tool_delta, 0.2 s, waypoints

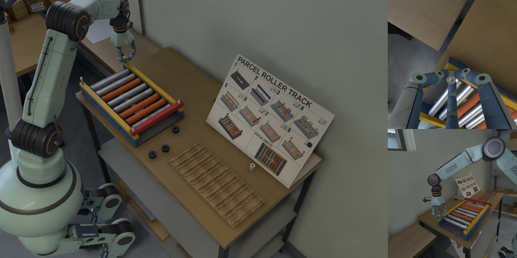R -300 1024 1325, -1 100 2, 69 2 -73, 13, tips 0 -16 146, 12 6 145, -12 6 145. Base. Camera 1108, 0 75 66, 100 0 0

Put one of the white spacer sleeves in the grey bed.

R500500505500500500487t500506497i494496497m506495496
